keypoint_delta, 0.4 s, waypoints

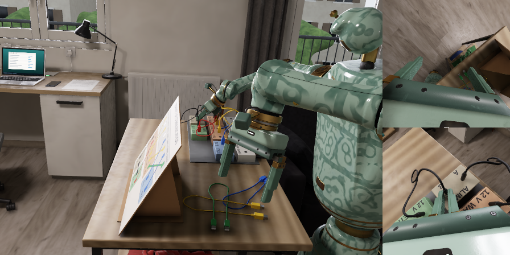R 70 524 1502, -56 77 31, 48 0 88, 10. L 128 345 596, -19 97 -16, -62 1 79, 110. Base. Camera 582, 2 36 93, 100 -6 0

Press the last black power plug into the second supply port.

R501499499495501490505501509 L500500500 B500500500
